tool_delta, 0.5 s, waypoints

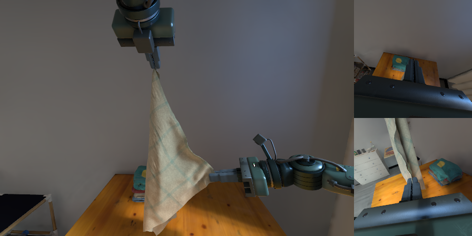R 103 232 376, -91 25 32, 33 0 94, 2. L -56 -74 396, 5 50 86, 100 0 -6, 2. Base. Head 0 10. Camera 1265, 0 18 98, 100 0 0

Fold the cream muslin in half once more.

R520496468505486494501 L481463493469493519501 B500500500
